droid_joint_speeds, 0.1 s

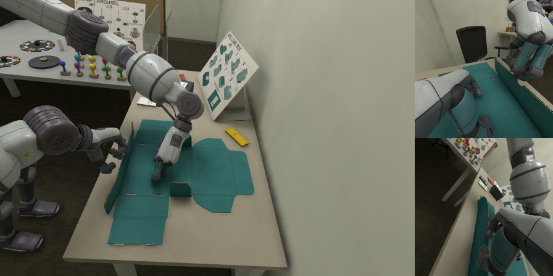R joints 60 53 -50 113 63 -53 -33, 663 -174 819, 30 -8 -95, 28 96 1, 9, tips 24 38 133, 26 79 135, 9 55 90. L joints 91 1 -82 33 117 -75 -60, 767 -136 756, -42 -2 -91, -2 100 -1, 33, tips 24 -21 136, 24 -95 138, 9 -54 93. Torso joints 462. Base. Camera 872 -648 1384, 9 74 -67, 99 -2 11

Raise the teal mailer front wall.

[-0.23, 0.12, 0.25, 0.18, -0.26, -0.04, 1.10, 0.86, 0.000, 0.000, 0.000, 0.000, 0.000, 0.000, 0.000, 0.000, 0.000, 0.12, 0.54, -0.14, 1.19, -0.35, 0.71, 0.38, 0.72, 0.000, 0.000, 0.000, 0.000, 0.000, 0.000, 0.000, 0.000, 0.000, 0.003, 0.000, 0.000, 0.00]
